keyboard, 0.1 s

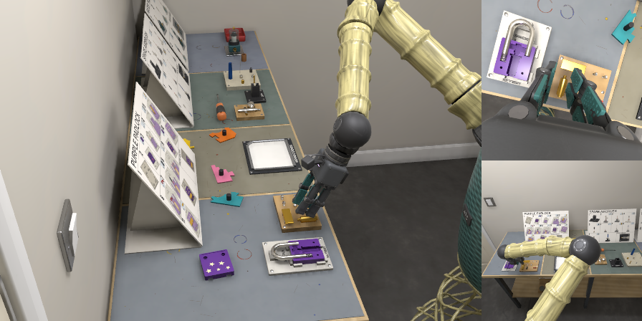R 158 852 1061, -42 91 -6, -12 1 99, 29. Base. Camera 930, 0 56 83, 100 1 0

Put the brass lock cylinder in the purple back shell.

> d1 f5 w2
